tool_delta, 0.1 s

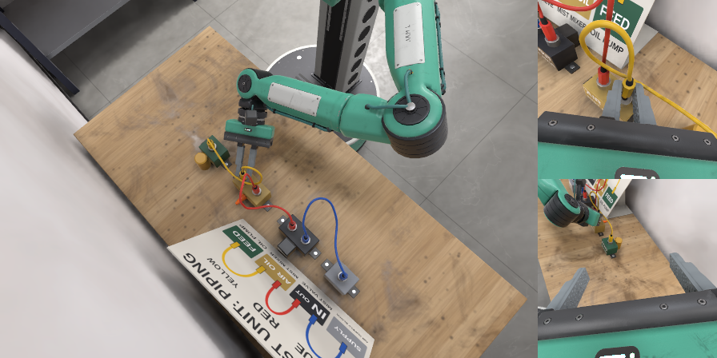R -289 616 672, 10 48 -87, -87 -39 -31, 110. L -119 847 309, -19 53 -82, -98 -1 22, 15. Base. Camera 1797, -6 94 32, 100 7 0

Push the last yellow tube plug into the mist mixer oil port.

R500500500500500500500 L495500504500500500485 B500500500
